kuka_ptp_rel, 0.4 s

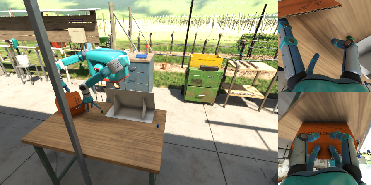R joints 64 47 -64 99 86 -58 -65, 484 -88 130, 11 52 -85, -58 73 37, 39, tips 0 -26 123, 26 0 123, 0 26 123, -26 0 123. L joints 94 50 -109 97 -81 57 -96, 468 219 86, 0 0 -100, -91 -41 0, 50, tips 0 32 123, 96 0 109, 0 -31 123, -96 0 109. Torso joints 468. Base. Camera 1036 1110 762, -73 -49 -48, -56 83 -1

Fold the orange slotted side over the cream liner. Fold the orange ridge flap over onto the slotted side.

R: PTP_REL {A1 3.71, A2 -7.74, A3 -0.80, A4 -5.58, A5 -1.90, A6 -1.06, A7 3.21}
R: GRIP(39.2)
L: PTP_REL {A1 2.18, A2 -5.70, A3 0.16, A4 0.10, A5 0.59, A6 -0.08, A7 5.86}
L: SET_index({index_x -0.2, index_y 0.0, index_z -0.1})
